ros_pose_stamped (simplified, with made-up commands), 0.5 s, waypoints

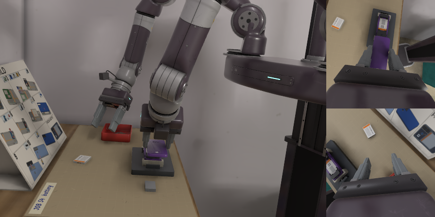R 474 -315 86, 46 36 -81, 61 -79 -1, 60. L 413 -24 122, -20 -61 -77, -94 33 -1, 47. Base. Camera 761 760 391, -41 -89 -21, -91 40 8
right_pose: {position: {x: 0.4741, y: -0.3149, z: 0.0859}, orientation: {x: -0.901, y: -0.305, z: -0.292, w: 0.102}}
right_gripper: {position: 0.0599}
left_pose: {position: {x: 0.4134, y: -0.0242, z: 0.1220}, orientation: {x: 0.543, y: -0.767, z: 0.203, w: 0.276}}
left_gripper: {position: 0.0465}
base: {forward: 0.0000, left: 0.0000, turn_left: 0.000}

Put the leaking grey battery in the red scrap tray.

right_pose: {position: {x: 0.5607, y: -0.2030, z: 0.0763}, orientation: {x: -0.841, y: -0.442, z: -0.275, w: 0.145}}
left_pose: {position: {x: 0.4132, y: -0.0239, z: 0.1222}, orientation: {x: 0.542, y: -0.767, z: 0.204, w: 0.276}}
left_gripper: {position: 0.0366}
